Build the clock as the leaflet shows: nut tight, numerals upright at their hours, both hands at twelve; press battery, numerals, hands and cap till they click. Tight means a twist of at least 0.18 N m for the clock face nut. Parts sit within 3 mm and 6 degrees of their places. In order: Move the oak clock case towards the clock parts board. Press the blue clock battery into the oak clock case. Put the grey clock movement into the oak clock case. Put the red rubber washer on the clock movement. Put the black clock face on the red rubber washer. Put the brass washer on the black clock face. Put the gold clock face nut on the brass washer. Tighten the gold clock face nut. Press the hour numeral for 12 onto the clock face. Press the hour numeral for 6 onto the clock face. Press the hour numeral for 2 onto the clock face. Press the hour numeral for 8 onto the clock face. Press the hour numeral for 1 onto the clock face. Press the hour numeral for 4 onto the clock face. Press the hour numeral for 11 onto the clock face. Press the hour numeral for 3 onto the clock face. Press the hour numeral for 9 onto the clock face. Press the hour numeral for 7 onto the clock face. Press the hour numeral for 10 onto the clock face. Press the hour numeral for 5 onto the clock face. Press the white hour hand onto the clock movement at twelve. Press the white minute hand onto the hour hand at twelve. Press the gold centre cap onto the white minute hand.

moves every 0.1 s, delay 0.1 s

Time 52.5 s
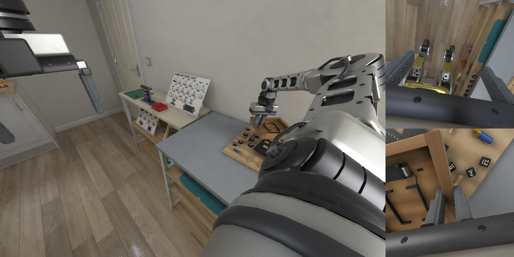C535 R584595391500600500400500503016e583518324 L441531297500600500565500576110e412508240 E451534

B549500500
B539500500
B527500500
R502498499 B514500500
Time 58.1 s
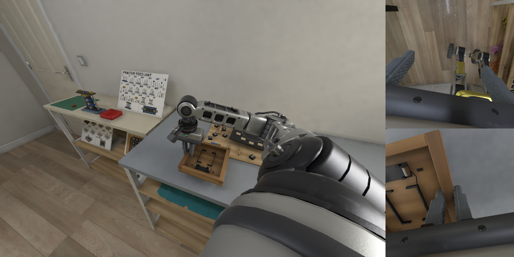C535 R495600346500600500407500536016e565558334 L393533226500600500565500576110e398505160 E451534

R500514500e498519501 L500515500e501517501
R500507500e498514501 L500508500e501511502
Re499506501
hold
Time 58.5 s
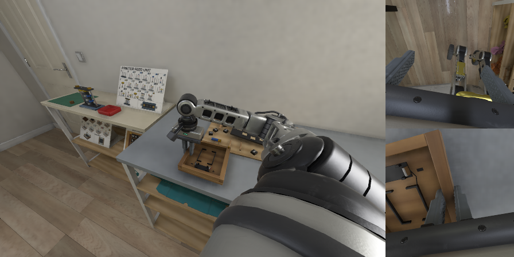C535 R495599346500600500407500536016e564559334 L393531226500600500565500576110e398505160 E451534

hold
R501499500
hold
R501504499
R501510499499501498500
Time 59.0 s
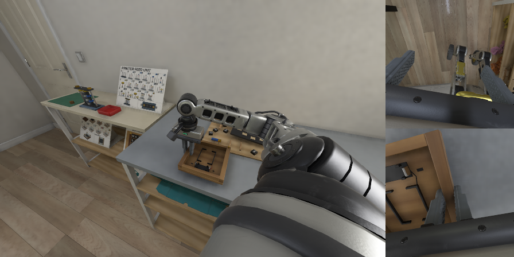C535 R495599347500600500407500536016e564559334 L393531226500600500565500576110e398505161 E451534

R501511500
R500508500
R500504499
hold
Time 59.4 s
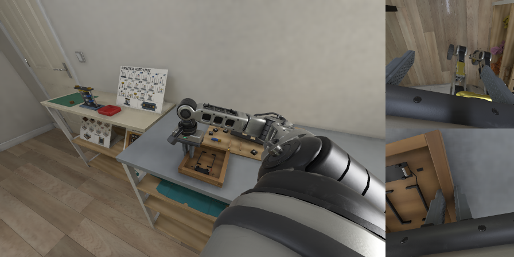C535 R495603346501600499407501537016e564560334 L393531226500600500565500576110e398505161 E451534

hold
R501501500500500500515
R501501500500500500513
R500501500
hold
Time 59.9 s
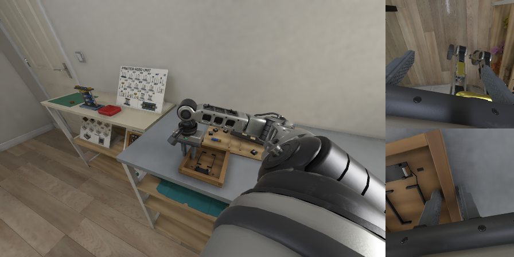C535 R495603347501600499407501537030e565560334 L393531227500600500565500576110e398505161 E451534

R500498500
R500489500
R500482500
R500480500e500491504
